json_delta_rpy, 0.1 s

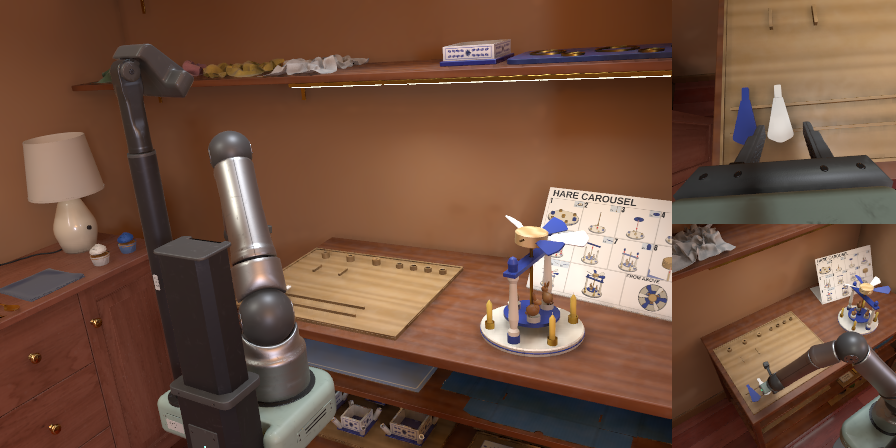R 481 351 853, 49 0 -87, 1 -100 0, 53. Camera -850 -786 1594, 79 53 -32, 52 -85 -10

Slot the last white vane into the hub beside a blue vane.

{"arm": {"position": {"x": -0.1, "y": 2.3, "z": -0.8}, "rotation": {"roll": 0.1, "pitch": -0.1, "yaw": -0.1}}}
